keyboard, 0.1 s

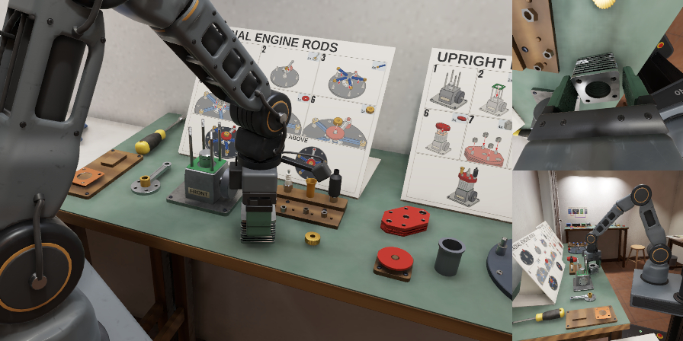R 12 448 667, 0 100 0, 1 0 -100, 74. Base. Camera 488, 1 48 88, 100 -2 0

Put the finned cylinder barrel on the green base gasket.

> x7
